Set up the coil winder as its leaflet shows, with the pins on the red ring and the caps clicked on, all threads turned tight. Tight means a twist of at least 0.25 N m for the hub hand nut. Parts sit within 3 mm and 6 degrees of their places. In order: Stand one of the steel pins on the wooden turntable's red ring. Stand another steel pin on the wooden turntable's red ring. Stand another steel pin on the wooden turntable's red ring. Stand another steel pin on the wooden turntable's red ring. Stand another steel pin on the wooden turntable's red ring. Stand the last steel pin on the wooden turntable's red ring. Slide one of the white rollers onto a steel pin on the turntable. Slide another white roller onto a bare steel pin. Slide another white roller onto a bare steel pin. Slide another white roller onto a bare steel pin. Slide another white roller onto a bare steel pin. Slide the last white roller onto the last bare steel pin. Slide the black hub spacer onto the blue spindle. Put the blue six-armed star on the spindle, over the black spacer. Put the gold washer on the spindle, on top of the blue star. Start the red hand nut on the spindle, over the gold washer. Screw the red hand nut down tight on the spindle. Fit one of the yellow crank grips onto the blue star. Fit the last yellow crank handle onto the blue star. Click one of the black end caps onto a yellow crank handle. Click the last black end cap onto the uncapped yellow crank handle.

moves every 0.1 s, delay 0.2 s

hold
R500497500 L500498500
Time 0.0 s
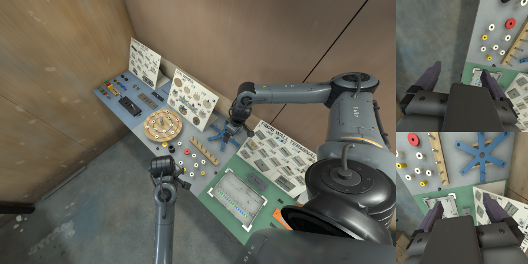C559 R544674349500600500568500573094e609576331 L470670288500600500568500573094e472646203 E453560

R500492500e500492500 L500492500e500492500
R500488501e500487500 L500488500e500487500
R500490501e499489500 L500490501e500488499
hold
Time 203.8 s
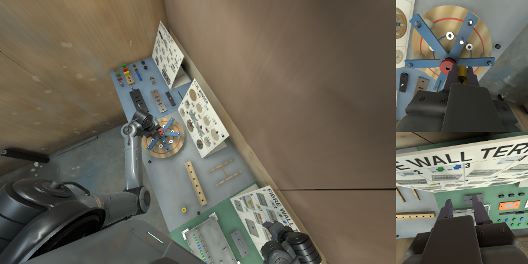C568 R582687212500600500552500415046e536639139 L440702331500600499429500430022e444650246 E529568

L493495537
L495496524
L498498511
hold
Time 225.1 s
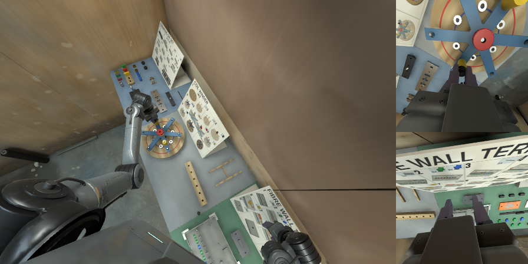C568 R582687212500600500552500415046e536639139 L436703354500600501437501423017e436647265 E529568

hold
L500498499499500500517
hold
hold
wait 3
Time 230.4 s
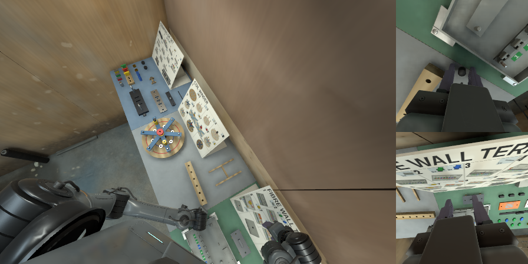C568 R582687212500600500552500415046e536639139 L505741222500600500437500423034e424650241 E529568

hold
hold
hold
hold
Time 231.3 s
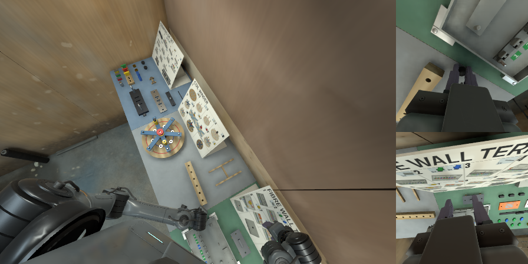C568 R582687212500600500552500415046e536639139 L505739222500600500437500423017e423650241 E529568

L479483541
L478483542
L478483542
L478484542
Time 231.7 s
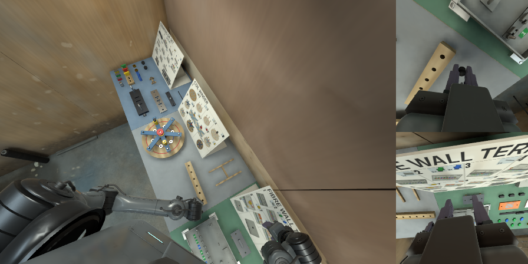C568 R582687212500600500552500415046e536639139 L498731235500600500437500423017e412647243 E529568

L479484542
L479484542
L479484543
L478483544
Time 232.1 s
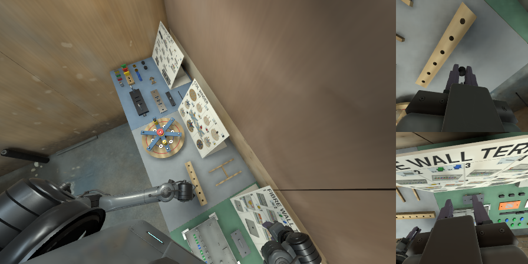C568 R582687212500600500552500415046e536639140 L488723253500600500436500423017e403644236 E529568

L478483543
L478484543
L478484543
L478483544
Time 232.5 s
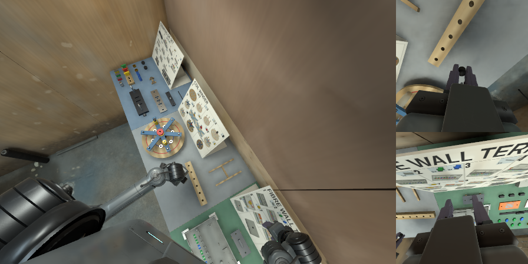C568 R582687212500600500552500415046e536639139 L478716272500600499436500423017e407643221 E529568

L478483544
L478483544
L479482544
L480483544
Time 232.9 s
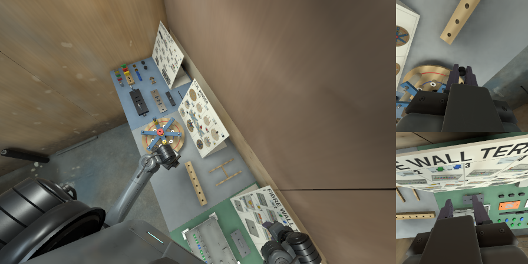C568 R582687212500600500552500415046e536639139 L468709291500600499436500423017e425646214 E529568

L480484544e522507530
L481485542e515506532
L485490533e509504528
L490496523e503502520
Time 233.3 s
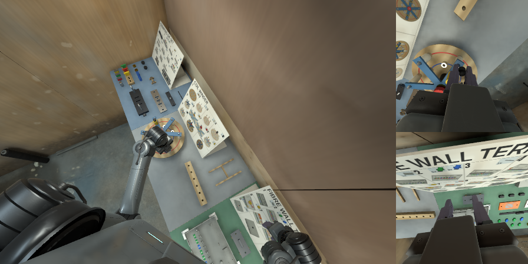C568 R582687212500600500552500415046e536639139 L458701309500600499436500423017e440649223 E529568

L495499511e500501511
hold
hold
L501500500
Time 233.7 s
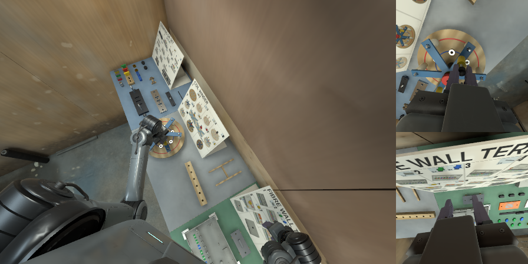C568 R582687212500600500552500415046e536639139 L453699320500600500437500423017e443650232 E529568

L501501500
L501504500
L501508500
L500509500
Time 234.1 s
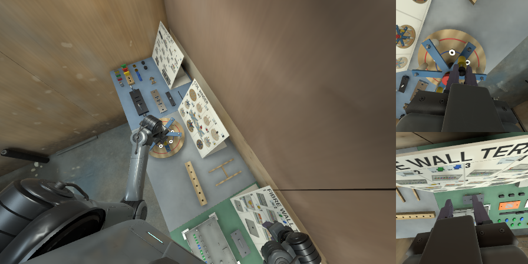C568 R582687212500600500552500415046e536639139 L453699320500600500437500423017e443650232 E529568

L500509500
L500509500
L500509500
L500507500
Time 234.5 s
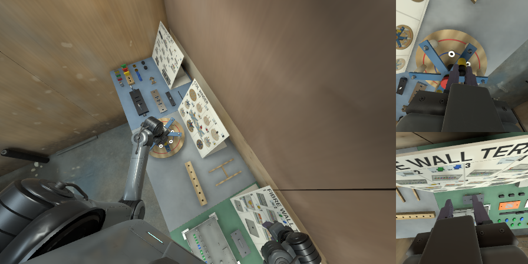C568 R582687212500600500552500415046e536639139 L453703320500600500436500423017e441650232 E529568

hold
L500502500
L500499500
L500498500
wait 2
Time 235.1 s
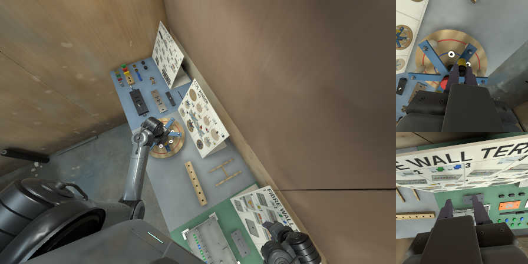C568 R582687212500600500552500415046e536639139 L453703320500600500437500423017e441650232 E529568

L500498500500500500517
hold
hold
hold
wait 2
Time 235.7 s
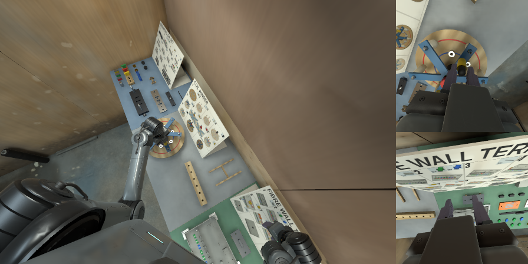C568 R582687212500600500552500415046e536639139 L453703320500600500437500423032e441650232 E529568

L500495500
L500485500
L500484500
Le495500498
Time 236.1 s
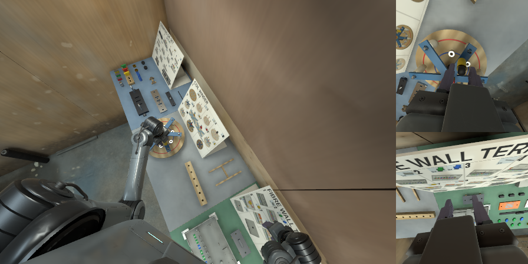C568 R582687212500600500552500415046e536639139 L453702320500600500437500423034e441650232 E529568

L500499500e484501498
Le483501498
L500500500e485501499
Le486500501
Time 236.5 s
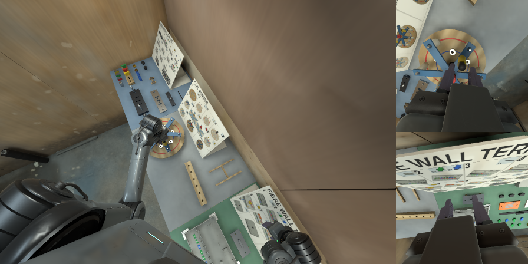C568 R582687212500600500552500415046e536639139 L453698320500600500437500423034e440650231 E529568

Le486500502
L500500500e486500503
L500499499500500500540e486500502
L496492486500500500540
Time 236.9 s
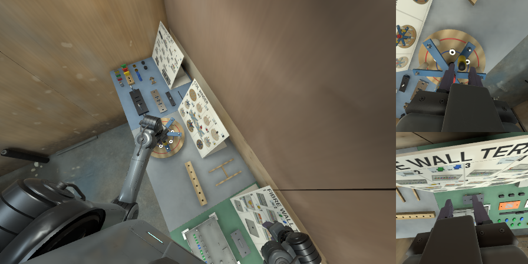C568 R582687212500600500552500415046e536639139 L453698320500600500437500423034e434650232 E529568

L492485470500500500540
L489490458500500500540
L488498453500500500540
L487502451500500500540
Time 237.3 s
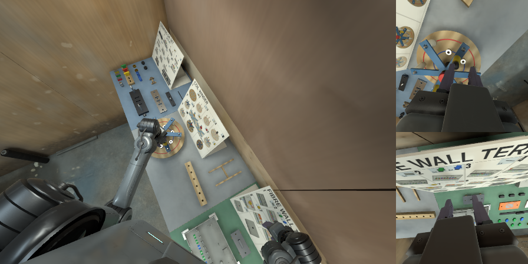C568 R578688207500600500552500414046e532640134 L448695309500600500436500423034e424650222 E529568

L487503451500500500533
L487503452e486474453
L488503454e484472457
L490502464e491476467
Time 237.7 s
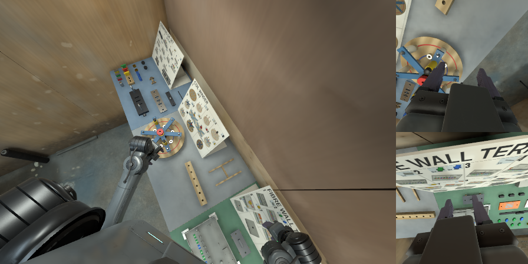C568 R582687212500600500552500415046e536639139 L446694292500600500437500423083e424641204 E529568

L494501475e498482477
L497500488e500490488
Le500497497
L500500500
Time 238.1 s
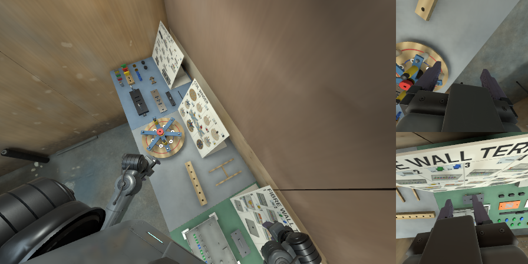C568 R582687212500600500552500415046e536639139 L442695276500600500437501423094e420631189 E529568

hold
hold
hold
hold
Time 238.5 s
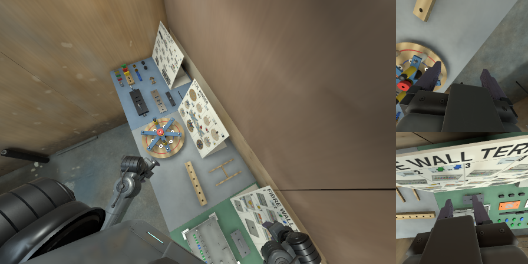C568 R582687212500600500552500415046e536639139 L442695275500600500437500423094e419630188 E529568

hold
hold
hold
hold
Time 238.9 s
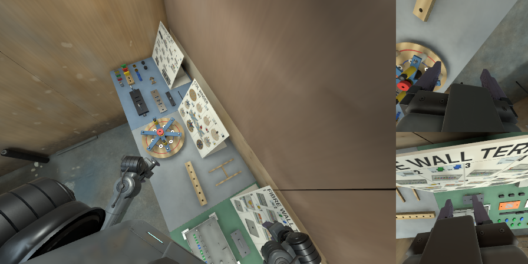C568 R582687212500600500552500415046e536639139 L442695275500600500436500423094e419630188 E529568

hold
hold
hold
hold
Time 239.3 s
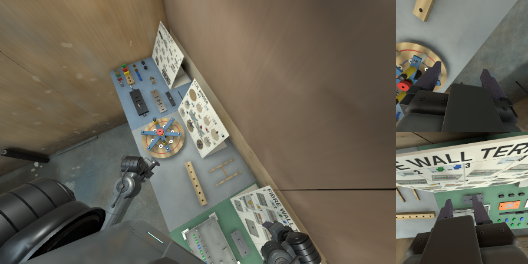C568 R582687212500600500552500415046e536639139 L442695275500600500436500423094e419630188 E529568

done
